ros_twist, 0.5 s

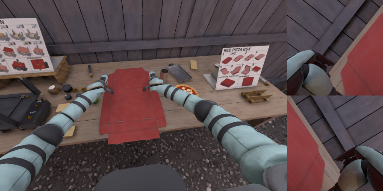R 726 -164 36, 53 -18 -83, 85 6 52, 59, tips 12 -10 103, 13 88 104, 5 37 63. L 728 158 36, 53 -1 -85, -84 14 -52, 58, tips 13 9 103, 13 -88 104, 5 -37 63. Base. Head -8 44. Camera 127 -11 567, 63 -10 -77, -14 -99 1

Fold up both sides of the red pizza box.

right_twist: {linear: {x: -0.103, y: 0.003, z: -0.001}, angular: {x: 0.00, y: -0.01, z: 0.02}}
right_gripper: {position: 0.063}
right_thumb: {thumb_x: 0.006, thumb_y: -0.003, thumb_z: -0.001}
right_index: {index_x: 0.000, index_y: 0.000, index_z: 0.000}
right_middle: {middle_x: 0.000, middle_y: 0.000, middle_z: 0.000}
left_twist: {linear: {x: -0.107, y: 0.002, z: 0.001}, angular: {x: 0.00, y: 0.00, z: 0.00}}
left_gripper: {position: 0.059}
left_thumb: {thumb_x: 0.001, thumb_y: -0.005, thumb_z: -0.001}
left_index: {index_x: 0.000, index_y: 0.000, index_z: 0.000}
left_middle: {middle_x: 0.000, middle_y: 0.000, middle_z: 0.000}
cmd_vel: {linear: {x: 0.000, y: 0.000}, angular: {z: 0.000}}
head: {pan: 0.00, tilt: 0.00}
